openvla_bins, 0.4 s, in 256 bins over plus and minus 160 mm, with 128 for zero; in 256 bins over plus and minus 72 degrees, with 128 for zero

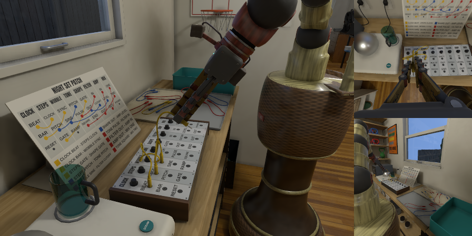R 10 -9 545, -56 69 46, 22 -41 88, 8. Base. Camera 1318, 0 -91 -42

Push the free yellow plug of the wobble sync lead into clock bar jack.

110 169 137 132 121 144 0 128 128 128
